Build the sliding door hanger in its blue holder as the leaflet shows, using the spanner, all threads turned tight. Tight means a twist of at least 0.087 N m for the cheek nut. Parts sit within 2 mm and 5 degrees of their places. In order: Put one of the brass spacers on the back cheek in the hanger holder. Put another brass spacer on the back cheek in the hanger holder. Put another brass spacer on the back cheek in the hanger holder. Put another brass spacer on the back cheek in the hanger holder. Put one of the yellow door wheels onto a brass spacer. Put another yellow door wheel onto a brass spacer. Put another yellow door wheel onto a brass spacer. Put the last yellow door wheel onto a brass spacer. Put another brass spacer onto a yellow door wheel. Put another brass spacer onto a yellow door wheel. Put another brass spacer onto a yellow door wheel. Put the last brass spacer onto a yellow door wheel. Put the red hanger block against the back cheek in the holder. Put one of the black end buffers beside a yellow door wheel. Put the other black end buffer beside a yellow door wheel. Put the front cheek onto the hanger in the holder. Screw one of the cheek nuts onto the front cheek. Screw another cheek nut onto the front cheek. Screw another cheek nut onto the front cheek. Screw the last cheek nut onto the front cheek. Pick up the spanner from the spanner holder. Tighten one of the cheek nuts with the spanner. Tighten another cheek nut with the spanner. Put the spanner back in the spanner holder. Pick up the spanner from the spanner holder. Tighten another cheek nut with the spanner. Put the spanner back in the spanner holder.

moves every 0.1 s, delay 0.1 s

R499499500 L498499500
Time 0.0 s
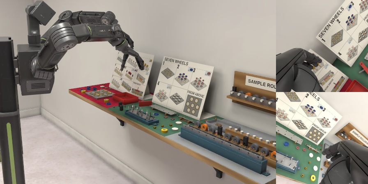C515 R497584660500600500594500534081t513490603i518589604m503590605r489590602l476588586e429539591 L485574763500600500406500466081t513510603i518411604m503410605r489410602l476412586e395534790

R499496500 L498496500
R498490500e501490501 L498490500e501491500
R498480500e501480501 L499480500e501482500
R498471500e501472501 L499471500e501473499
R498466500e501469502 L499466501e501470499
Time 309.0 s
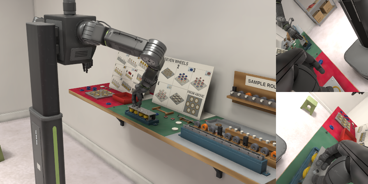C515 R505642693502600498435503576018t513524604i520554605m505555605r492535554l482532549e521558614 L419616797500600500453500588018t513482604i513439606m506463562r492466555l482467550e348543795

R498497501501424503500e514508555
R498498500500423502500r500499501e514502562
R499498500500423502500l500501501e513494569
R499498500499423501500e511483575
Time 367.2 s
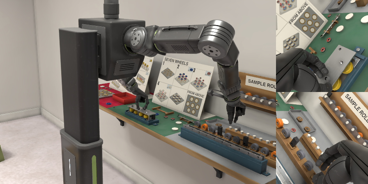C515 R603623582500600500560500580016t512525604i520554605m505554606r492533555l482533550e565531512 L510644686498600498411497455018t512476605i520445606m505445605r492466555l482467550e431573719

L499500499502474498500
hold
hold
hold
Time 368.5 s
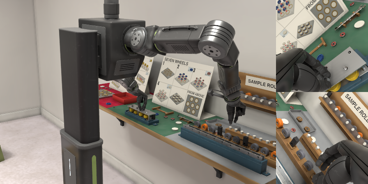C515 R604623582500600500560500580016t512525604i520554605m505554606r492533555l482533550e565531512 L511644685500600500423500436004t512471605i521455606m505454606r492466555l482467550e434581715

L499499500500545500500t501486496i498508498m500503497r500500497l500500498
L499499500500555500500
L499499500500558499500t501487496m500504498
L499499500499557499500m500505498r500500498l501500498
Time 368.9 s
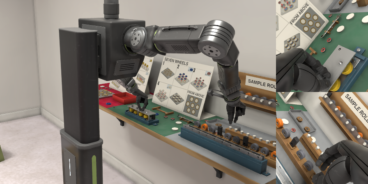C515 R603623582500600500560500580016t512525604i520554605m505554606r492533555l482533550e565531512 L511645685499600500404499471001t512469605i521456606m505454605r492466553l482467548e430574719

L499499500499553499500r500500498e512467516
L500499500499551499500t502489496m500506497r500500498l500500498
L500499500499549499500
L500499500499548499500r500500498l500500498
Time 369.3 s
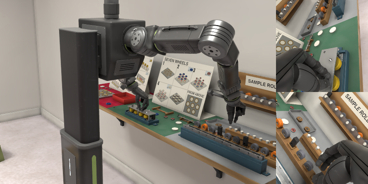C515 R604623582500600500560500580016t512525604i520554605m505554606r492533555l482533550e565531512 L510645685499600500404499529001t511468604i520456606m505453605r492466551l483467546e432564723

L500499501500547499500e540473513
L500499502501546499500
L500498500500549499500i499504498m499506498r500499498l500499499
L500498499499554499500
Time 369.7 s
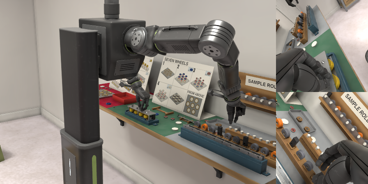C515 R604624582500600500560500580016t512525604i520554605m505554606r492533555l482533550e565531512 L511645685499600501430499571001t511468604i520457606m506453605r492466549l482467545e443555728

L500499499498562499500
L500499499498569500500e546510497
L499499498499574500500i498507497r499499499l500499499
L499499498499577500500e564504491
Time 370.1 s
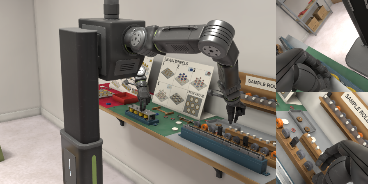C515 R603623582500600500560500580016t512525604i520554605m505554606r492533555l482533550e565531512 L511645686500600501483499598000t512468604i521456606m505454605r492465548l482466544e452558727

L499499499500577501500e565499488
L498499499500577501500e566493485
L498499499501576501500i498505498r500499500e569484481
L498499499501576501500e566480478
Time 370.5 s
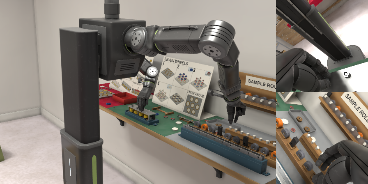C515 R604623582500600500560500580016t512525604i520554605m505554606r492533555l482533550e565531512 L511645685501600500558500581000t512469604i521457605m505454605r491465547l482465543e471558724

L498499500501577501500e565474474
L498499500501577501500e560475471
L498499500501578501500e556473468
L498499500501577501500
